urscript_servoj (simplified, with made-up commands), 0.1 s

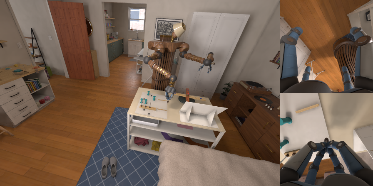R joints 54 94 -108 88 95 -73 36, 704 -405 961, 0 0 -100, 100 -6 0, 2, tips 0 -10 179, 11 0 178, 0 12 179, -11 0 179. L joints 6 87 85 126 -91 -95 30, 251 663 1079, 0 0 -100, 95 -31 0, 195, tips 0 110 179, 110 0 179, 0 -110 179, -110 0 179. Torso joints 356. Base. Camera 1700 -1247 1790, -78 34 -53, 37 93 6
right: servoj([0.9440, 1.6439, -1.8935, 1.5387, 1.6648, -1.2708, 0.6268])
right: rq_move(252)
right: set_thumb([0.000, -0.010, 0.179])
right: set_index([0.011, 0.000, 0.178])
right: set_middle([0.000, 0.012, 0.179])
right: set_ring([-0.011, 0.000, 0.179])
left: servoj([0.1082, 1.5114, 1.4853, 2.1981, -1.5856, -1.6613, 0.5225])
left: rq_move(0)
left: set_thumb([0.000, 0.110, 0.179])
left: set_index([0.110, 0.000, 0.179])
left: set_middle([0.000, -0.110, 0.179])
left: set_ring([-0.110, 0.000, 0.179])
set_torso([0.356])
set_base([0.000, 0.000, 0.0000])

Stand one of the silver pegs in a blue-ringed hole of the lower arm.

right: servoj([0.8782, 1.6384, -1.8747, 1.5601, 1.6573, -1.2836, 0.7163])
right: rq_move(255)
right: set_thumb([0.000, 0.003, 0.171])
right: set_index([-0.006, 0.000, 0.168])
right: set_middle([0.000, -0.008, 0.167])
right: set_ring([0.006, 0.001, 0.168])
left: servoj([0.1082, 1.5104, 1.4884, 2.1974, -1.5829, -1.6598, 0.5233])
set_torso([0.358])
